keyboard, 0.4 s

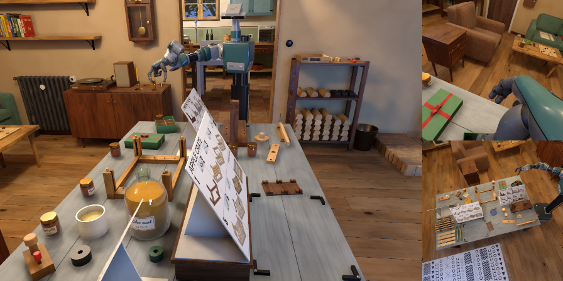R -319 331 1670, -2 91 -41, -100 0 6, 60, tips 15 9 124, 24 85 125, 6 84 125, -10 40 66, -21 39 59. Base. Camera 656, -1 40 92, 100 1 0

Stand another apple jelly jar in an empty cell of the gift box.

> d1 r6 s2
